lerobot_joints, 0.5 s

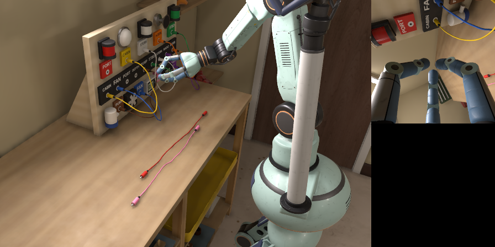R joints 27 6 131 101 59 83, 487 -18 277, 76 54 -37, -62 40 -67, 12, tips 0 -15 145, 12 7 144, -12 7 144. Torso joints 283. Base. Camera -104 1043 877, 34 -76 -56, -90 -44 4
{"j1.pos": 26.6, "j2.pos": 6.1, "j3.pos": 130.7, "j4.pos": 100.6, "j5.pos": 58.6, "j6.pos": 83.3, "grip.pos": 9, "thumb_x.pos": 0.0, "thumb_y.pos": -15.1, "thumb_z.pos": 144.6, "index_x.pos": 11.6, "index_y.pos": 6.9, "index_z.pos": 143.7, "middle_x.pos": -12.0, "middle_y.pos": 7.0, "middle_z.pos": 143.8, "t1.pos": 282.9, "forward.pos": 0.0, "left.pos": 0.0, "turn_left.pos": 0.0}

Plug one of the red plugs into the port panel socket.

{"j1.pos": 15.7, "j2.pos": 5.4, "j3.pos": 126.9, "j4.pos": 75.1, "j5.pos": 52.6, "j6.pos": 79.5, "grip.pos": 16, "thumb_x.pos": 0.0, "thumb_y.pos": -19.6, "thumb_z.pos": 146.3, "index_x.pos": 17.2, "index_y.pos": 9.3, "index_z.pos": 146.8, "middle_x.pos": -16.7, "middle_y.pos": 9.4, "middle_z.pos": 146.8, "t1.pos": 282.9, "forward.pos": 0.0, "left.pos": 0.0, "turn_left.pos": 0.0}
